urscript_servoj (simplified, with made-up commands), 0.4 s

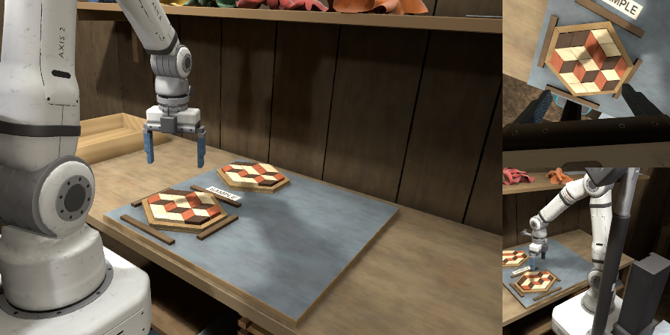R joints -17 7 130 0 42 -12, 410 105 166, 1 0 -100, 49 -87 0, 110. Torso joints 533. Base. Camera -171 -536 495, 75 55 -37, 60 -80 4
servoj([-0.2922, 0.1213, 2.2770, -0.0049, 0.7383, -0.2167])
rq_move(0)
set_torso([0.533])
set_base([0.000, 0.000, 0.0000])

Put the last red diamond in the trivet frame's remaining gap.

halt
